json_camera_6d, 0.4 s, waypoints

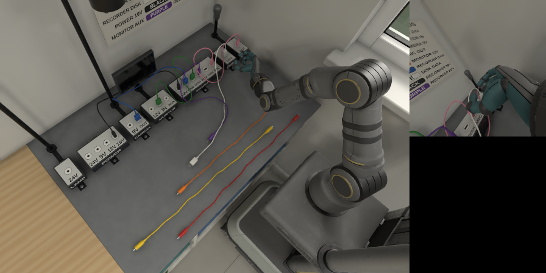R 111 -282 934, -85 -40 33, 51 -80 33, 13, tips 15 21 90, 15 57 92, 6 37 63. Base. Camera 1655, 5 -44 -90
{"arm": {"position": [0.111, -0.282, 0.934], "rotation": [-0.132, -0.450, -0.883, 0.507, -0.796, 0.330], "gripper": 0.013, "thumb": [0.015, 0.021, 0.090], "index": [0.015, 0.057, 0.092], "middle": [0.006, 0.037, 0.063]}, "base": [0.000, 0.000, 0.000]}

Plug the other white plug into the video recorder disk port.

{"arm": {"position": [0.079, -0.193, 0.902], "rotation": [-0.248, -0.202, -0.947, 0.018, -0.979, 0.204], "gripper": 0.013, "thumb": [0.015, 0.021, 0.090], "index": [0.015, 0.057, 0.092], "middle": [0.006, 0.037, 0.063]}, "base": [0.000, 0.000, 0.000]}
